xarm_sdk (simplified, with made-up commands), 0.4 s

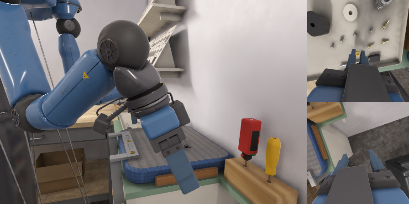R 549 -458 200, 42 4 -91, 10 -99 0, 64. L 400 377 38, 9 -2 -100, -19 -98 0, 16. Base. Camera 491 -733 368, 3 98 -17, 100 -3 1
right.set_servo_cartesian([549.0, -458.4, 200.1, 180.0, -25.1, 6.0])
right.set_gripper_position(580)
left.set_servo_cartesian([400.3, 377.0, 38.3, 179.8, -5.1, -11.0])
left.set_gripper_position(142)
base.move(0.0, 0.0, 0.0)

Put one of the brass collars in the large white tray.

right.set_servo_cartesian([548.8, -458.8, 200.0, 180.0, -25.1, 6.0])
left.set_servo_cartesian([400.2, 377.6, 17.8, 180.0, -5.1, -11.1])
left.set_gripper_position(0)
base.move(-0.1, 0.1, 0.0)
